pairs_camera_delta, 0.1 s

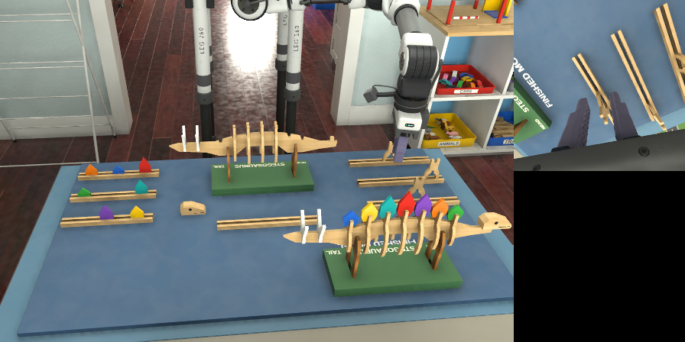R 328 -42 1053, -1 81 59, 18 -58 79, 26. Base. Camera 739, 1 -81 -59

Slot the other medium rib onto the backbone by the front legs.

position x=+37 y=+20 z=+0 rotation rx=+0.2 ry=-7.3 rz=-6.0
